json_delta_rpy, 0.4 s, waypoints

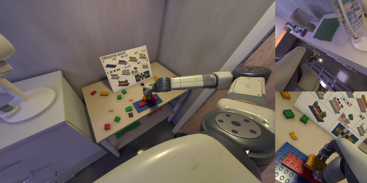R 460 -314 70, 1 0 -100, 100 1 1, 26, tips 15 25 124, 23 66 125, 5 65 125, -10 41 58, -21 41 53. L 322 242 522, -5 4 -100, -45 -89 -2, 96, tips 15 12 123, 21 -106 124, 4 -106 125, -13 -107 122, -28 -104 102. Base. Head -29 48. Camera 118 -38 602, 58 -33 -74, -49 -87 0

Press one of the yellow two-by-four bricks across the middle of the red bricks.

{"right": {"position": {"x": -16.0, "y": -0.2, "z": -8.2}, "rotation": {"roll": 0.2, "pitch": 0.4, "yaw": -2.6}, "grip": 0.11, "thumb": {"thumb_x": 1.1, "thumb_y": 27.0, "thumb_z": -9.0}, "index": {"index_x": -1.4, "index_y": -12.9, "index_z": -3.7}, "middle": {"middle_x": -0.2, "middle_y": -14.5, "middle_z": -5.8}, "ring": {"ring_x": -0.5, "ring_y": 2.5, "ring_z": -1.9}, "little": {"little_x": 0.1, "little_y": 0.6, "little_z": -1.4}}, "left": {"position": {"x": 0.7, "y": -0.1, "z": -0.1}}, "base": {"forward": 0.0, "left": 0.1, "turn_left": 0.0}, "head": {"pan": 0.1, "tilt": 0.0}}
